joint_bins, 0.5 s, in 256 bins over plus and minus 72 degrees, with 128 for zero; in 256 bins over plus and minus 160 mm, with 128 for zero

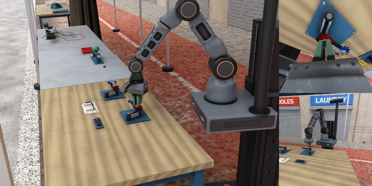R joints 5 26 117 0 37 -65, 461 -33 80, 0 0 -100, 86 -50 0, 8. Torso joints 524. Base. Camera 547 1387 698, -6 -93 -37, -100 8 -4

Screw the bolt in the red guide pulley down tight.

128 128 128 127 128 227 0 128 128 128 128
